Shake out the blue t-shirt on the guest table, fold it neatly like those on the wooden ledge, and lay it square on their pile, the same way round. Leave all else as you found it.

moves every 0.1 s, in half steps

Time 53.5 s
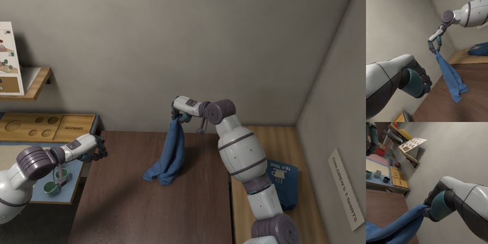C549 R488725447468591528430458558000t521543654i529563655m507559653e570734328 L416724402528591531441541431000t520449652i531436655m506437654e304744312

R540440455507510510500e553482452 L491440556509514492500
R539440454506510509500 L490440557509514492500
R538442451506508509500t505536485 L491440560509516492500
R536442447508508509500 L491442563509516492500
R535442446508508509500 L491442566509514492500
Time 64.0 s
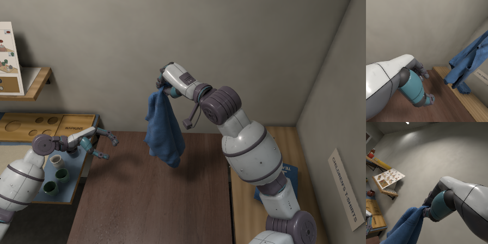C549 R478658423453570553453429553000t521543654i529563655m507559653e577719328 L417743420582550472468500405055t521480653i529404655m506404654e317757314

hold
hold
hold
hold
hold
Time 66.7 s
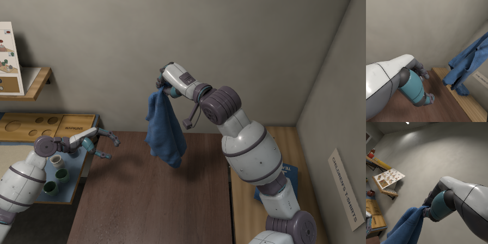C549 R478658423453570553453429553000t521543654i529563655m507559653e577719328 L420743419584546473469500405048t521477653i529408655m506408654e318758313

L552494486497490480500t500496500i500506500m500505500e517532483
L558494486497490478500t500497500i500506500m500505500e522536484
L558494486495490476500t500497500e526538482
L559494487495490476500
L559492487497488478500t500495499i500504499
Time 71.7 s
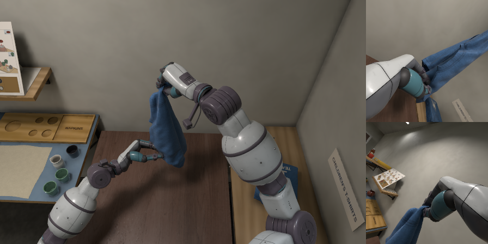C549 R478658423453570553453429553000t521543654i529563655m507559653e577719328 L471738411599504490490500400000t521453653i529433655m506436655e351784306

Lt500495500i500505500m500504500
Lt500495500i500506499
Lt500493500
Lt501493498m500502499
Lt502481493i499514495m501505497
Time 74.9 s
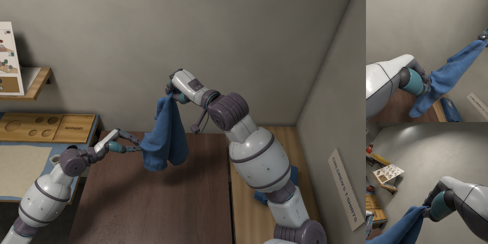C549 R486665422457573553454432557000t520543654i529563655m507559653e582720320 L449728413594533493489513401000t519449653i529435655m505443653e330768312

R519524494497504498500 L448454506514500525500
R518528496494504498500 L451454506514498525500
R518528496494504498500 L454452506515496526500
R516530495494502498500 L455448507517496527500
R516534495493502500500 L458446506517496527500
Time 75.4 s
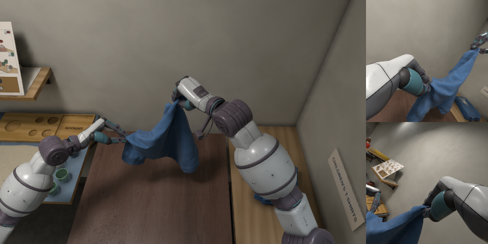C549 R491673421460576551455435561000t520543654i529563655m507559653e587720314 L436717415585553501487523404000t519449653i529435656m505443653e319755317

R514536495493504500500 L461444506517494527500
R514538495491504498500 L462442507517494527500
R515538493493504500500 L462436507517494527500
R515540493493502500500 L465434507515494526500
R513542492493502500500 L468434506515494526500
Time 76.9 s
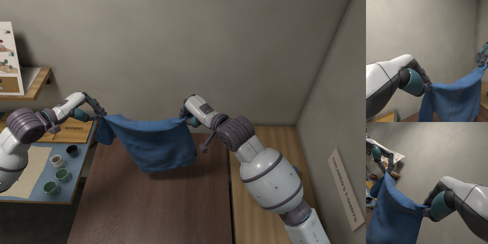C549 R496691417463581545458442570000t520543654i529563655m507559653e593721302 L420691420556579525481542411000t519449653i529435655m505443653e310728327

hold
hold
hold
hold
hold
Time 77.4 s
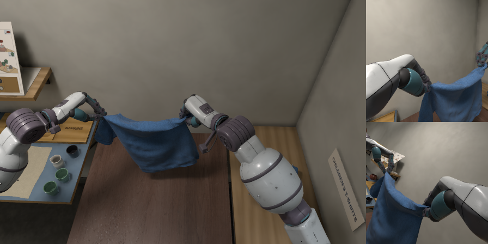C549 R496691417463581545458442570000t520543654i529563655m507559653e593721302 L420691420556579525481542411000t519449653i529435655m505443653e310728327

hold
hold
hold
hold
hold
hold
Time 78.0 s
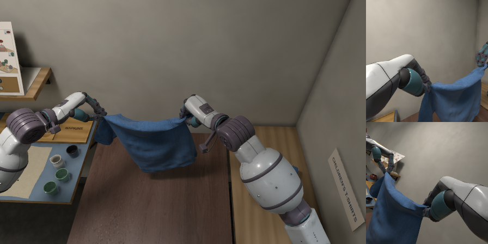C549 R496691417463581545458442570000t520543654i529563655m507559653e593721302 L420691420556579525481542411000t519449653i529435655m505443653e310728327

hold
hold
hold
hold
hold
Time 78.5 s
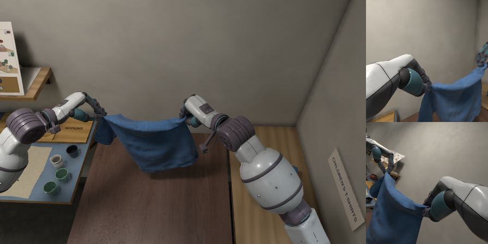C549 R496691417463581545458442570000t520543654i529563655m507559653e593721302 L420691420556579525481542411000t519449653i529435655m505443653e310728327

hold
hold
hold
hold
hold
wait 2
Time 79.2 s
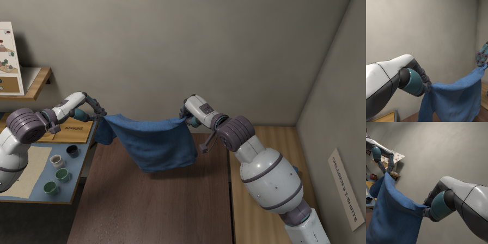C549 R496691417463581545458442570000t520543654i529563655m507559653e593721302 L420691420556579525481542411000t519449653i529435655m505443653e310728327

hold
hold
hold
hold
hold
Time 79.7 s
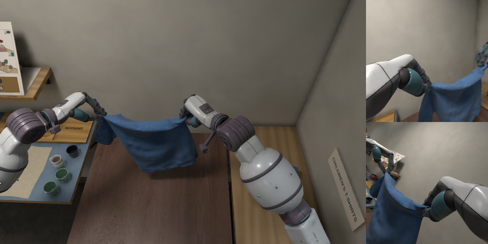C549 R496691417463581545458442570000t520543654i529563655m507559653e593721302 L420691420556579525481542411000t519449653i529435655m505443653e310728327

hold
hold
hold
hold
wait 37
R490508503495498504500 L503492500502498501500
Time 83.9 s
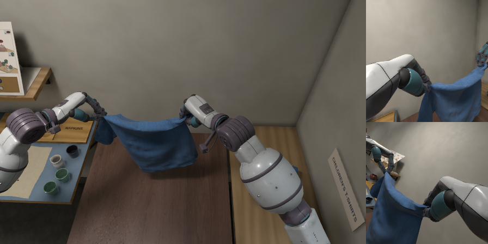C549 R496691417463581545458442570000t520543654i529563655m507559653e593721302 L420691420556579525481542411000t519449653i529435655m505443653e310728327

R479520505488496506500 L507482500503498502500
R467534508483494510500 L513470502506496502500
R458544509479492512500 L516464505508496503500
R454548508477490515500 L519460504508494506500
R454548508475490517500 L519458504508494506500
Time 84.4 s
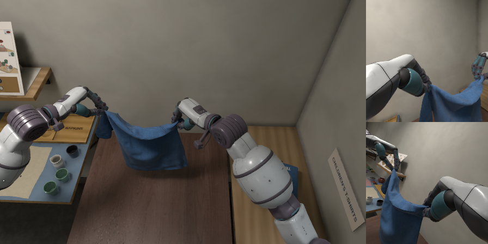C549 R487700419453583530458450576000t520543654i529563655m507559653e587727309 L423683421553579531483546413000t519449653i529435655m505443653e313724332

R454548508477490515500 L518458503508494506500
R453550510477490515500 L518456503509494504500
R453548510477490515500 L518458503508494503500
R453550510477490515500 L518460503506494505500
R453550510475490514500 L519458504508494506500
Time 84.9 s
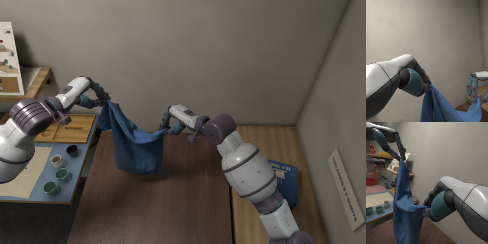C549 R475712420440580507458460581000t520543654i529563655m507559653e578736316 L427672422548579539486551415000t519449653i529435655m505443653e318717338

R453550510474490515500 L519458504509494504500
R453550510477490515500 L518458503509494504500e516468519
R454550508477490515500 L518460503509496504500e517466517
R462540507482494511500 L513466502506496505500
R474530505487496508500 L509476502503496502500
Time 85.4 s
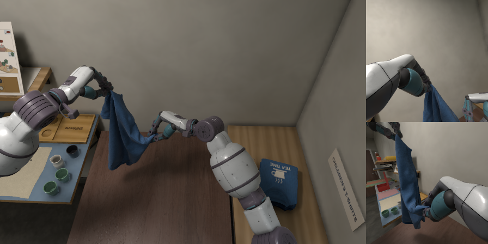C549 R463724422430570486455472585000t520543654i529563655m507559653e568744322 L432662424542578547487556418000t519448653i529435655m505443653e323709343

R484516501492498504500 L506488499502498501500
R494504501 L503494500
hold
hold
Rt505535486i499476489m500492496
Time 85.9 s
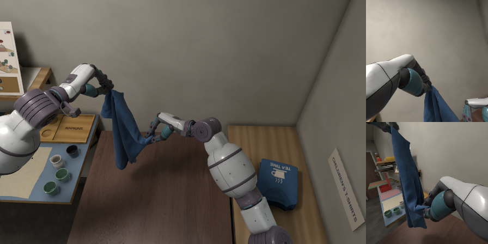C549 R461726422429568483455474585000t520543654i530563655m507559653e566746323 L432661424542577548487557419000t519448653i529435655m505443653e323708343

Rt504523491i500489495m500501498
Rt502500497i500510500m500513500
Rt501484500i500525500m500528502
Rt501479501i499524500m500525502
Rt501479501i499523498m500518501
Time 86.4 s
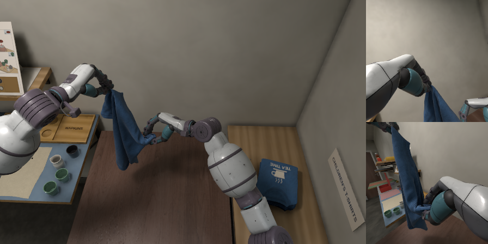C549 R461726422429568483455474585031t521532653i530583655m506583655e566746323 L432661424542577548487557419000t519448653i529435655m505443653e323708343

Rt500492500i500509499m500508500
Rt500499500i500502500
hold
hold
Rt500501500
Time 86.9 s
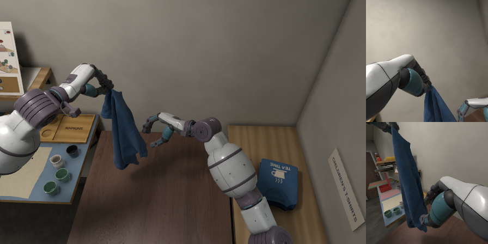C549 R461726422429568483455474585046t521525653i529591655m506591655e566746323 L432661424542577548487557419000t519448653i529435655m505443653e323708343

hold
hold
R513498499496498505500
R526496499491498508500
R540494500486500512500
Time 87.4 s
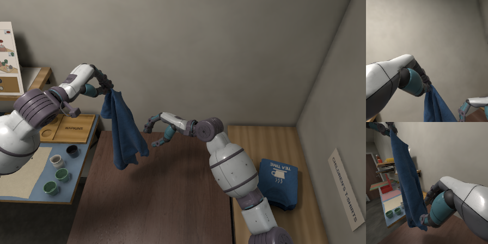C549 R463725422427566481455475586046t521525653i529591655m506591655e567746322 L432661424542577548487557419000t519448653i529435655m505443653e323708343

R550492500484500515500
R557490500481500516500
R556488499480498517500e517498483
R556490499480498517500
R556492499480498517500
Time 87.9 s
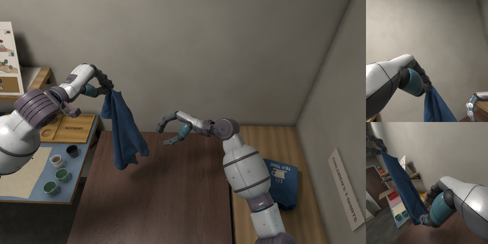C549 R477722421419551471458483589046t521525653i529591655m506591655e571746317 L432661424542577548487557419000t519448653i529435655m505443653e323708343

R556490499480500517500
R553490499481500516500
R544492498485498514500
R533494499490498510500
R516496499494500505500
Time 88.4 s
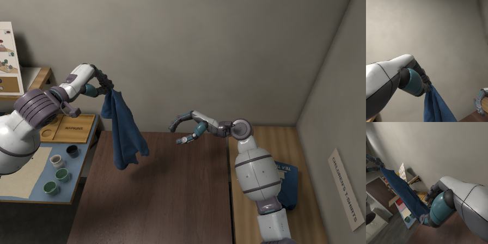C549 R489719420413535465459490591046t521525653i529591655m506591655e573747314 L432661424542577548487557419000t519448653i529435655m505443653e324708343

hold
R500500500
hold
R500500500
hold
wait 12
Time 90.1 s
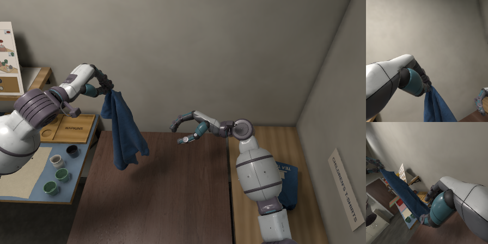C549 R489719420413534465460491591046t521525653i529591655m506591655e573747314 L432661424542577548487557419000t519448653i529435655m505443653e324708343

hold
hold
hold
hold
hold
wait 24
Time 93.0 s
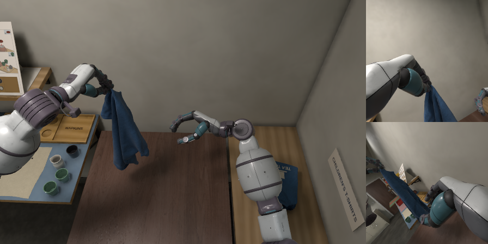C549 R489719420413534465460491591046t521525653i529591655m506591655e573747314 L432661424542577548487557419000t519448653i529435655m505443653e324708343

hold
hold
hold
hold
hold
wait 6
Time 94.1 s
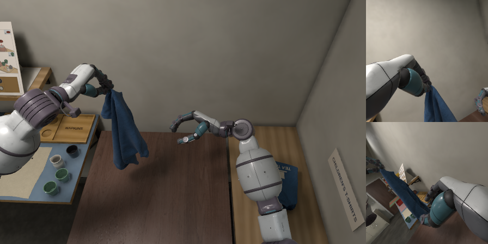C549 R489719420413534465460491591046t521525653i529591655m506591655e573747314 L432661424542577548487557419000t519448653i529436655m505443653e324708343

hold
hold
hold
hold
hold
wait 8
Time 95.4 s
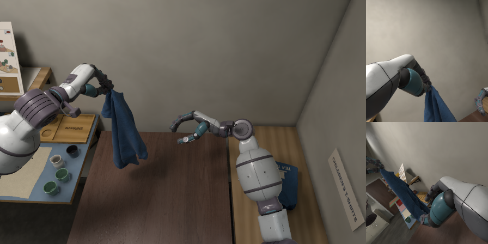C549 R489719420413534465460491591046t521525653i529591655m506591655e573747314 L432661424542577548487557419000t519448653i529436655m505443653e324708343

hold
hold
hold
hold
hold
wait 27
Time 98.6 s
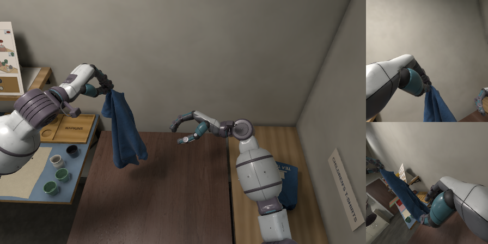C549 R489719420413534465460491591046t521525653i529591655m506591655e573747314 L432661424542577548487557419000t519448653i529436655m505442653e324708343

hold
hold
hold
hold
R496500502499498502500t500501500i500498500m500499500 L500500500500506500500
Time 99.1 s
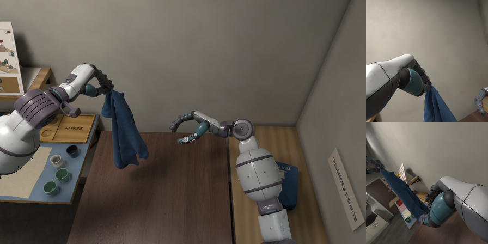C549 R489719420413534465459491591046t521525653i529591655m506591655e573747314 L432661424542577548487557419000t519448653i529436655m505442653e324708343

R492502504t500505500i500494500m500495500 L499500502500512500500
R486504505496498502500 L498500503500518500500
R484502505495496504500t500501500i500498500m500499500 L498500503500522500500
R484502505496496505500t500506499i500495499m500498499 L499500502501526498500
R482502507496496505500t499500500i500499500m500499500 L498498503500526497500
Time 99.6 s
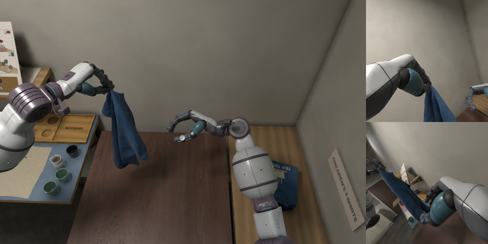C549 R486719421413530461457492590034t522531653i529584655m506586654e570749317 L433661424550577539472557423000t519448653i529436655m505442653e321710342

R482504507495498504500t500502500i500497500 L498500503498526499500
R482504507495496504500t500506499i500496499m500497500 L498500503500526500500
R484504505496496505500t500500501i500501500m500499500 L498500503501526498500
R482502507496496505500t500499500 L499498502501526498500
R482502507495498504500m500501500 L499500502498526499500e503500502
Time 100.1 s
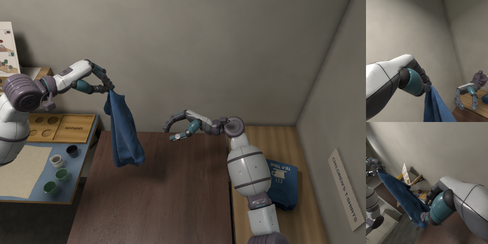C549 R481720423413525457454494589032t521532653i529584655m506584654e566750320 L433661424557577527456557431000t519448653i529436655m505442653e321711341

R482502507495498504500 L499500504498526499500
R484504505496496505500 L499500504500528500500
R484504505496496505500 L500500503500528500500
R484504508495496504500 L500500503500526500500
R482502507495498504500 L500500503500526500500
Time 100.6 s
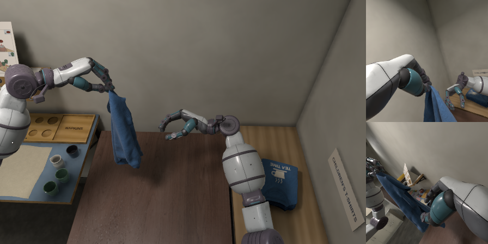C549 R477720424414520453452496588034t521531653i529585655m506585654e561752323 L433661424562577513441557443000t519447653i529436655m505442653e325711344

R482502507496498505500 L500500503500526500500
R484502505496496505500 L500500503498526499500
R484502505496496505500 L500500503498526499500
R482504507495496504500 L501500506500526500500
R481504506495496504500 L502500504500526500500
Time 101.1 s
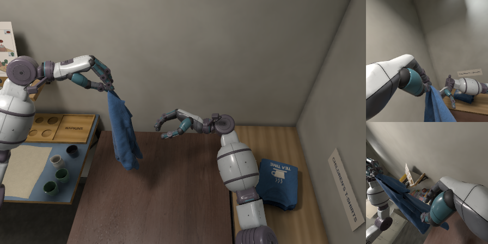C549 R473721426415515450449498586034t521531653i529585655m506585654e557753326 L433661425564577498429557459000t519447653i529436655m505442653e333711348

R482502507e488498509 L502500504499526502500
R484504505496498505500e488500509 L500500503499526502500
R484502505496496505500 L502498501500526500500i499524489
R484504505495496504500 L502502504500526500500
R482502507495498504500 L502500504500526500500t507469486
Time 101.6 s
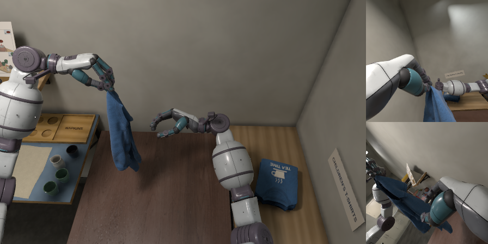C549 R468721427416510447447499585034t521531653i529585655m506585654e553754329 L433661425562577483422558476000t519447652i531437655m505442653e342707352

R482504507496498505500 L502500504499526502500
R482504507496496505500 L503500502499526502500
R482502507496496505500 L503500502500526500500
R484504505495498504500 L502500504500524500500
R485502504496498502500 L503498502499520502500
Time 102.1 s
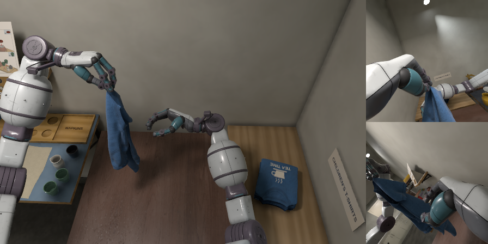C549 R464722429417505445445500583034t521531653i529585655m506585654e548755332 L433661425557576470419558494000t519446652i531438655m505442653e353700357

R490500503498498503500 L502498501500516503500
hold
L500500500
R500500500
hold
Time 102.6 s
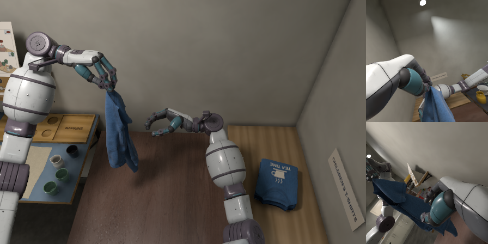C549 R463722429417503444444499583034t521531653i529585655m506585654e547755333 L433661425554577467418557498000t519446652i531438655m505441653e356696358

hold
hold
hold
hold
hold
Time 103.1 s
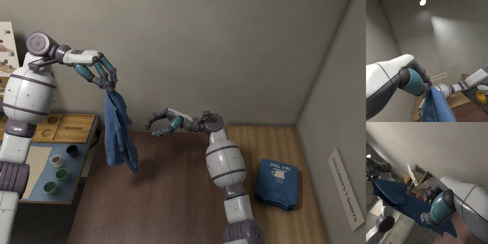C549 R463722429417503444444500583034t521531653i529585655m506585654e547755333 L433661425554577467418557498000t519446652i531438655m505441653e356696358

hold
hold
hold
hold
hold
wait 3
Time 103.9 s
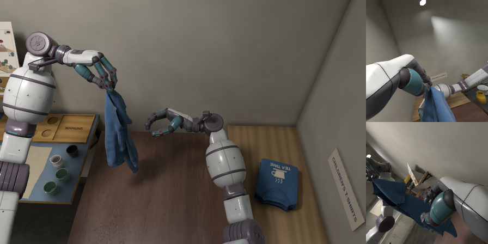C549 R463722429417503444444500583034t521531653i529585655m506585654e547755333 L433661425554577467418557498000t519446652i531438655m505441653e356696358

hold
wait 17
L500500500498498499500
L498498499500492500500
L496496499500486500500e470514490
L494494498500482500500
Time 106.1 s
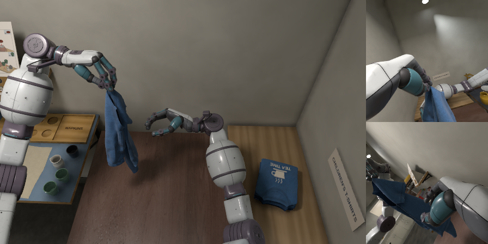C549 R463722429417503444444500583034t521531653i529585655m506585654e547755333 L433660425556577471418557492000t519446652i531438655m505441653e353698357

L495496496498480499500
L498496496501480498500
L497494498501480498500
L497494498500480500500
L497496498498480499500
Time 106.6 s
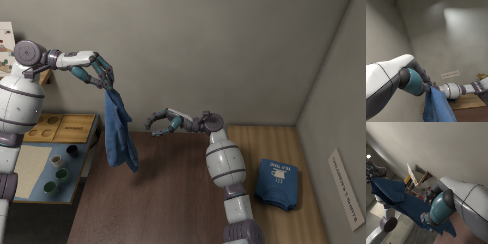C549 R463722429417503444444500583034t521531653i529585655m506585654e547755333 L433659425560577481421557478000t519446652i531437655m505441653e345703354

L497494498500480500500
L497496498501480498500
L498494496501480498500
L497496498498480499500
L497494498500480500500e466508482
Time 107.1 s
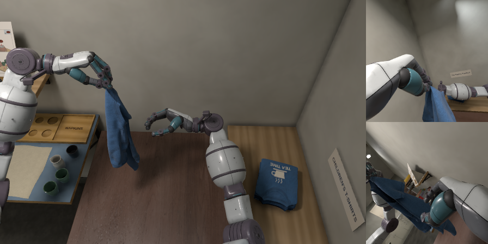C549 R463722429417503444444500583034t521531653i529585655m506585654e547755333 L432658424563577492426557464000t519446652i531437655m505441653e338707351

L497496498500480500500
L496494495501480498500
L498494496501480498500
L498496496500480500500
L498496496500480500500
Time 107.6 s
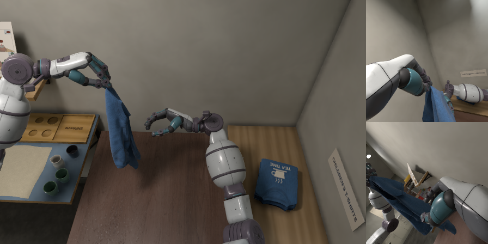C549 R463722429417503444444500583034t521531653i529585655m506585654e547755333 L431657424563577503433557452000t519446652i531437655m505441653e330708347

L497494498500480500500
L497494498500480500500
L497494498500480500500
L500496497501484498500
L500498497501488498500
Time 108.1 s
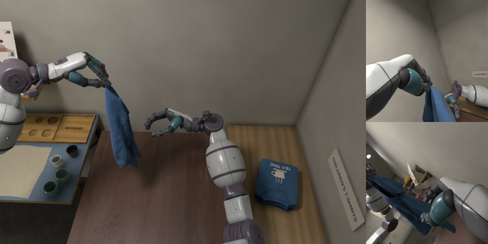C549 R463722429417503444444499583034t521531653i529585655m506585654e547755333 L431656424562577514442557442000t519446652i531437655m505441653e324707344

hold
hold
hold
hold
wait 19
R500498497501502496500t500498500i500502500m500502500 L500496503499496502500
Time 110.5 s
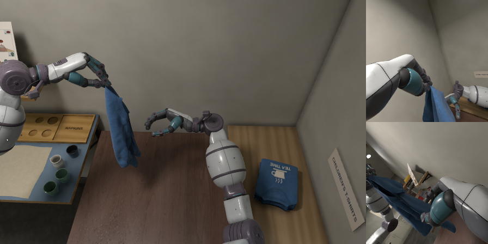C549 R463722429417503444444500583034t521531653i529585655m506585654e547755333 L431656424562577515443557441000t519446652i531437655m505441653e324708343

R502498494502506494500t500495500i500505500m500506500 L499494504499492502500
R506496489504510491500t500492500i500508500m500508500 L498492506500488500500
R506498485504514488500 L498492509500484500500e486484495
R506496485506516485500 L500488510500482500500
R505496484506516485500 L498486509502482501500
